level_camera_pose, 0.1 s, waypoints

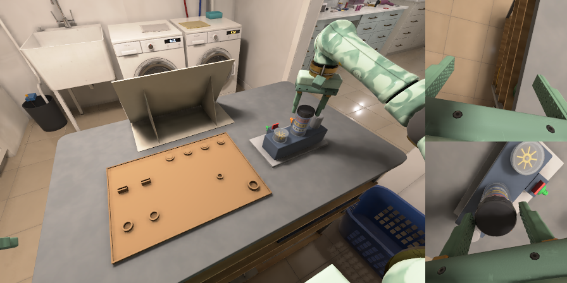R 306 356 515, 0 100 -2, -96 0 27, 62. L -493 446 117, -18 91 38, 91 0 42, 110. Base. Head -25 44. Camera 526, 0 70 72, 100 0 0
R576589379500600498404500527062 L377612279482591538591500542110 B500500500 E500500

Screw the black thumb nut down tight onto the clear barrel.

R576589379500600498400500498062 L376611279483591537591500542110 E501501
